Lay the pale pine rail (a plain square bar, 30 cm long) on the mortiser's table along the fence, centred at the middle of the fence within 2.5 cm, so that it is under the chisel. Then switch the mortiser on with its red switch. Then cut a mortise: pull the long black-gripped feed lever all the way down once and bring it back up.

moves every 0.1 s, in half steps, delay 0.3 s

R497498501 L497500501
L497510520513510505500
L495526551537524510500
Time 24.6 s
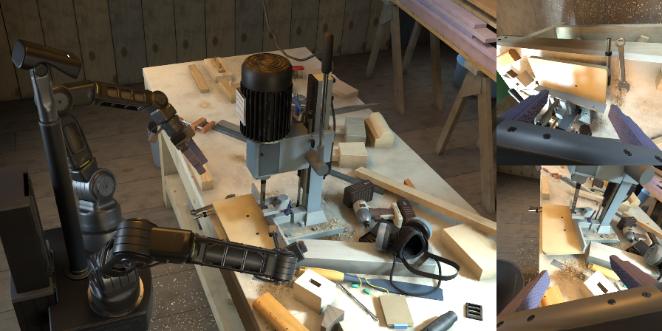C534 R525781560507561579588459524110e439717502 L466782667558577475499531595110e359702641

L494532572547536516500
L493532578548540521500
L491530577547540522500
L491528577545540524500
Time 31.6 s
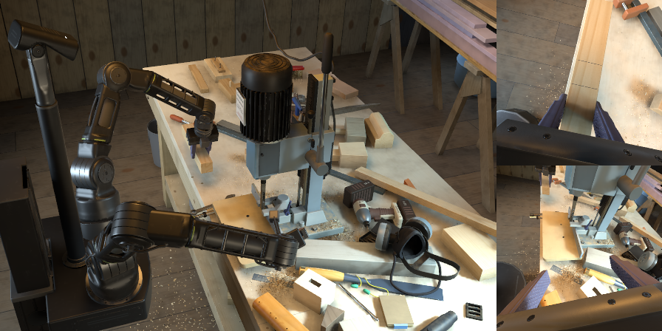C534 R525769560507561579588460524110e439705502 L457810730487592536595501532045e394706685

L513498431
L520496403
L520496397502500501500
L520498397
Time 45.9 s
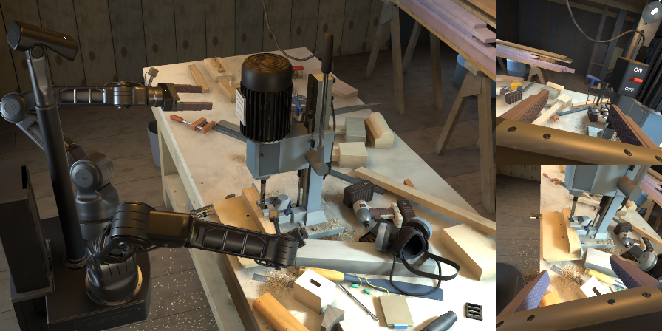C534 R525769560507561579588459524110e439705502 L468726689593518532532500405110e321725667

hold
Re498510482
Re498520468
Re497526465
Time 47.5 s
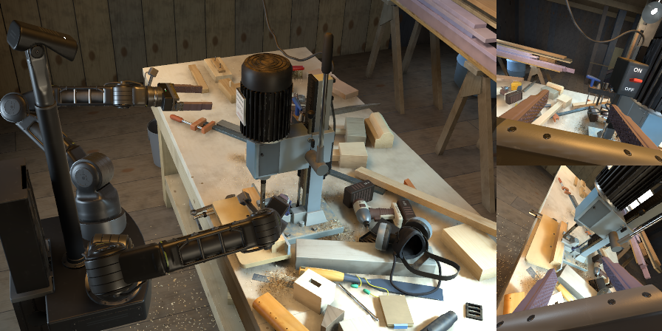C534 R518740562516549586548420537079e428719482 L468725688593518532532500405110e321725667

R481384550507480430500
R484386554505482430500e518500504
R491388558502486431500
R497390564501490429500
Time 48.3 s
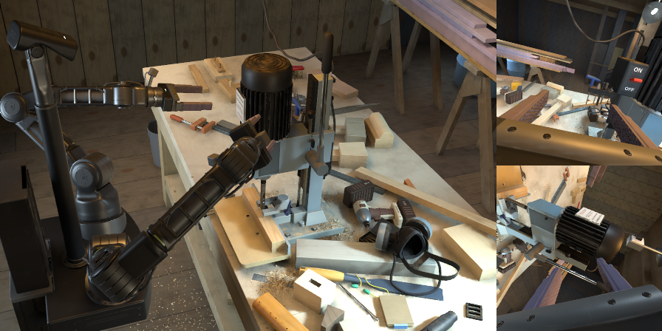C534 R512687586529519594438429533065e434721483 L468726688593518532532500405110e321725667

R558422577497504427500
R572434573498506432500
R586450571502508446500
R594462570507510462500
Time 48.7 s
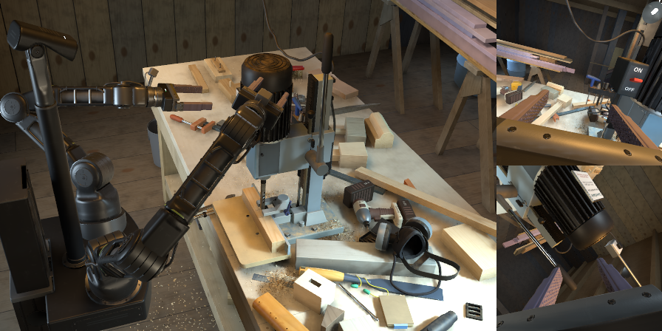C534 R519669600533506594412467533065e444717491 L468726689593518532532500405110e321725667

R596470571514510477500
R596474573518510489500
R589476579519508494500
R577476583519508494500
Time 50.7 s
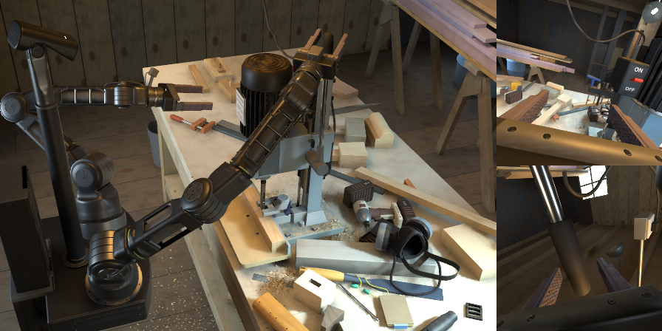C534 R559651640543473586410500544065e474720543 L468726689593518532532500405110e321724667

hold
hold
hold
hold
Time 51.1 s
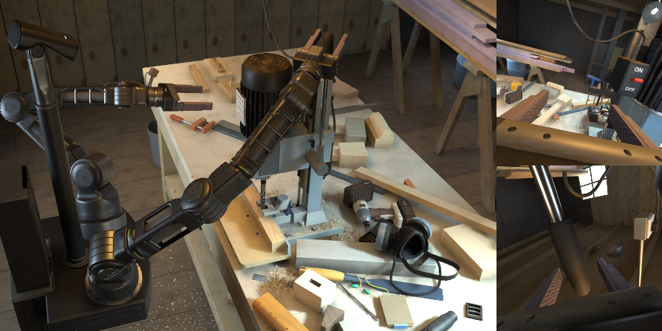C534 R559651640543473586410500544065e474720543 L469726689593518532532500405110e321724667

hold
hold
hold
hold
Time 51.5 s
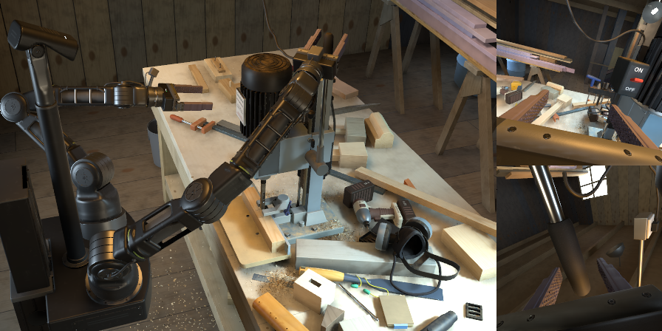C534 R559651640543473586410500544065e474720543 L469726689593518532532500405110e321724667

hold
hold
hold
hold
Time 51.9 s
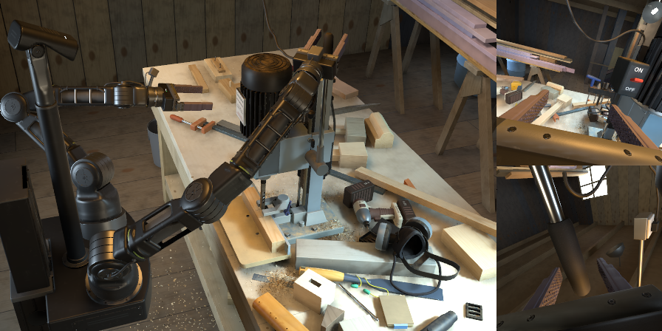C534 R559651640543473586410500544065e474720543 L468726689593518532532500405110e321724667

hold
hold
hold
hold
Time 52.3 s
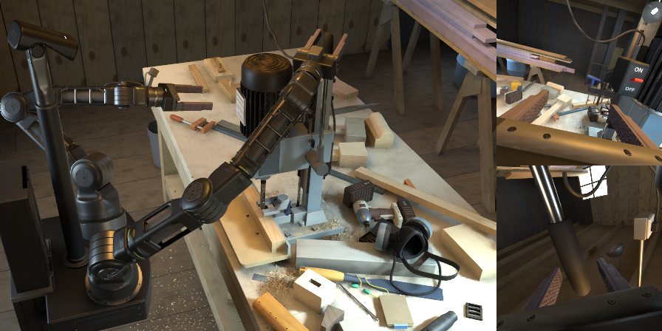C534 R559651640543473586410500544065e474720543 L468726689593518532532500405110e321724667

hold
hold
hold
hold
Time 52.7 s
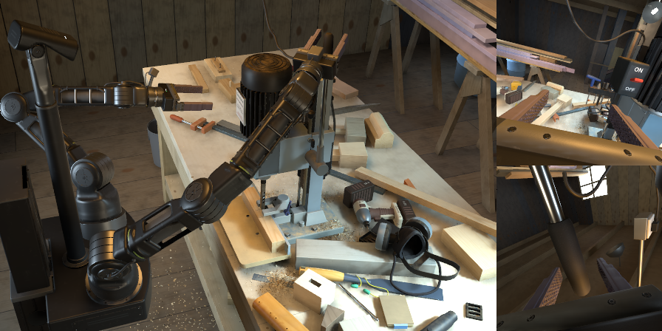C534 R559651640543473586410500544065e474720543 L468726689593518532532500405110e321724667

hold
hold
hold
hold
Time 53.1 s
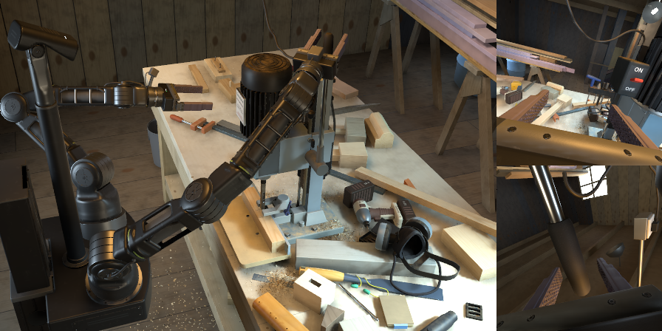C534 R559651640543473586410500544065e474720543 L468726689593518532532500405110e321724667

hold
hold
hold
hold
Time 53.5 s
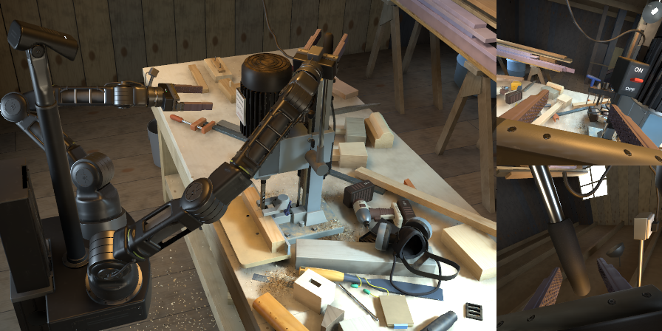C534 R559651640543473586410500544065e474720543 L468726689593518532532500405110e321724667

hold
R496498499500500500460
R496498499500500500460
R496496499501500498460
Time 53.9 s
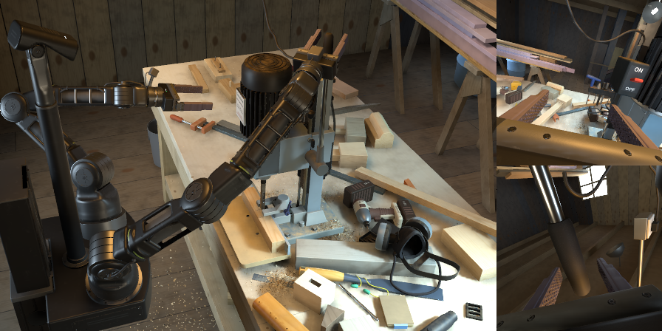C534 R559651640543473586410500544065e474720543 L468726689593518532532500405110e321724667

R499498497501500498460
R499498497500500500460
R497498497500500500460
R496498499500500500467
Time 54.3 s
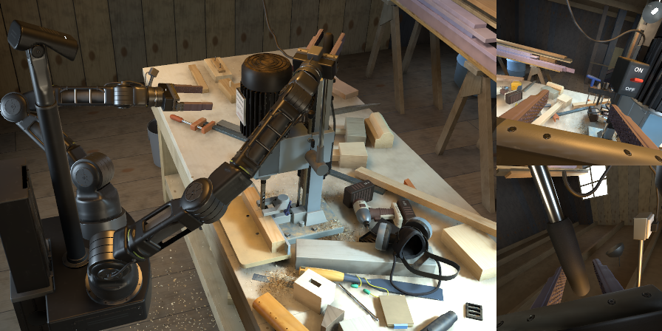C534 R559651640542472586410500544046e474720543 L468726689593518532532500405110e321724667

R494498498
hold
R465502490498490495500
R421510477494478485500
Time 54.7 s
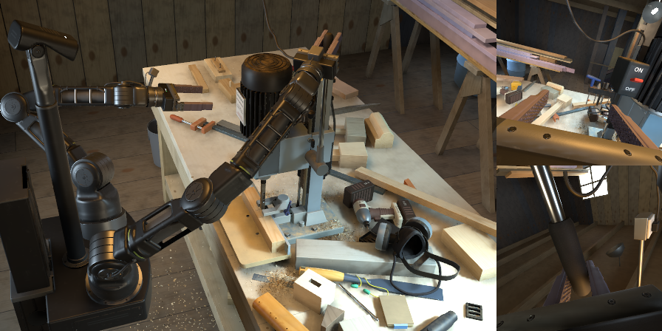C534 R560651640543472586410500544028e475720543 L469726689593518532532500405110e321725667

R389518466493470478500
R381526464494468475500e517550419
R384532463497468472500e519564431
R386538463500472470500e519570439
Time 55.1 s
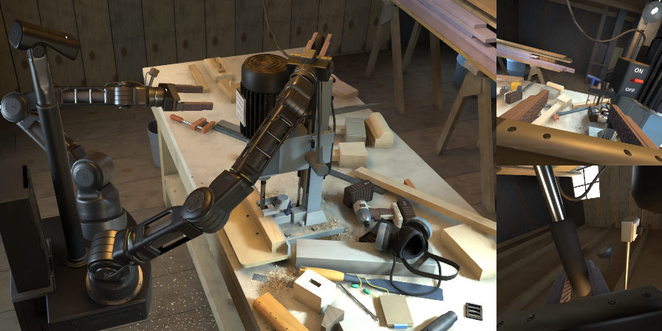C534 R550652637533472590407508536028e475722536 L469726689593518531532500405110e321725667

R388544462500476468500
R388552462500478468500
R393558461498478468500
R397564463496476467500
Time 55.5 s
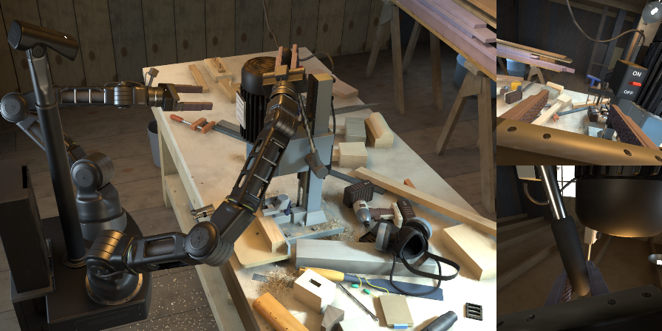C534 R526658630510468594406529520027e478734519 L468726689593518531532500405110e321725667

R402570465496474469500
R404576465494474468500
R395594462491474465500
R397604461491476465500
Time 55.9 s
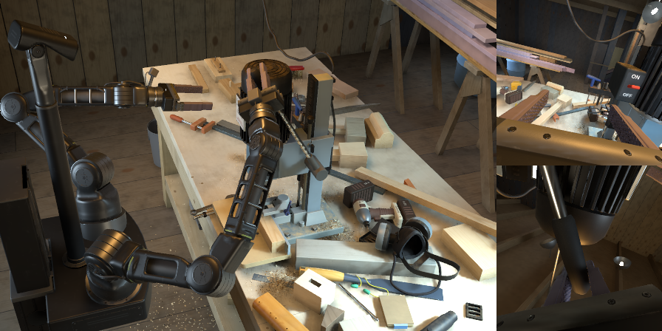C534 R504671623487466593415553508028e480754509 L469726689593518531532500405110e321724667

R403610463491480465500
R410614465493482466500
R418618468496488469500
R426620470498492470500
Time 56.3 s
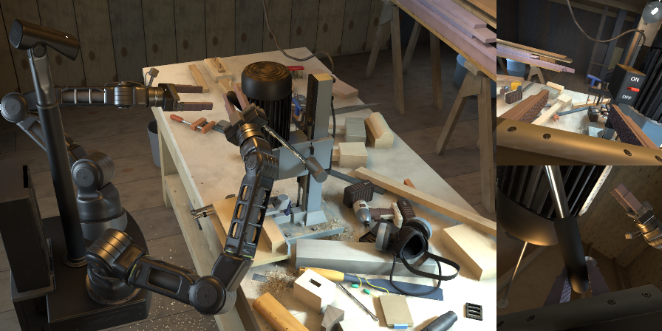C534 R485688616467475591432573495028e479768506 L468726689593518531532500405110e321725667

R433624473500496470500e463592479
R438628477501498471500e454596480
R446630479501500471500e443590474
R453632482501502471500e433576467
